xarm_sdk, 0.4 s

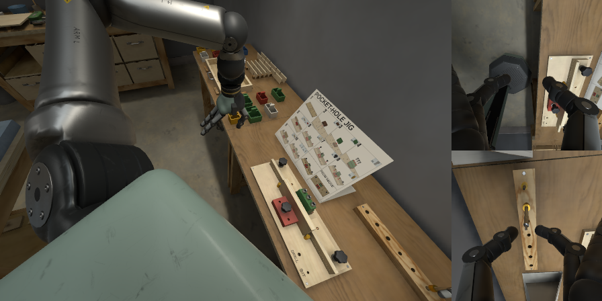R 523 -438 167, 0 0 -100, -85 52 0, 23, tips 0 -21 145, 23 101 131, 0 19 146, -23 103 129. L 463 343 276, 1 0 -100, 80 -60 1, 44, tips 0 32 145, 23 -100 132, 0 -30 146, -23 -103 129. Base. Head 42 53. Camera 110 50 732, 45 40 -80, 67 -75 0
right.set_servo_cartesian([522.5, -437.7, 167.3, -180.0, 0.1, -121.2])
right.set_gripper_position(155)
right.move_thumb(0.0, -21.4, 144.6)
right.move_index(23.0, 100.6, 131.0)
right.move_middle(0.0, 19.3, 146.2)
right.move_ring(-23.0, 102.8, 128.9)
left.set_servo_cartesian([463.4, 343.0, 276.2, 179.4, -0.4, 53.4])
left.set_gripper_position(300)
left.move_thumb(0.0, 32.0, 144.7)
left.move_index(23.0, -99.6, 131.9)
left.move_middle(0.0, -30.2, 146.3)
left.move_ring(-23.0, -103.0, 128.7)
base.move(0.0, 0.0, 0.0)
head.move(41.7, 52.6)

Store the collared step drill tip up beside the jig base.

right.set_servo_cartesian([523.0, -437.5, 111.7, -180.0, 0.1, -121.2])
right.set_gripper_position(156)
right.move_thumb(0.0, -21.9, 144.7)
right.move_index(23.0, 103.0, 128.7)
right.move_middle(0.0, 19.2, 146.4)
right.move_ring(-23.0, 102.5, 129.3)
left.set_servo_cartesian([463.8, 342.6, 276.2, 179.4, -0.4, 53.4])
left.set_gripper_position(305)
left.move_thumb(0.0, 32.1, 144.7)
left.move_index(23.0, -103.2, 128.4)
left.move_middle(0.0, -30.3, 146.4)
left.move_ring(-23.0, -103.4, 128.1)
head.move(41.6, 52.6)
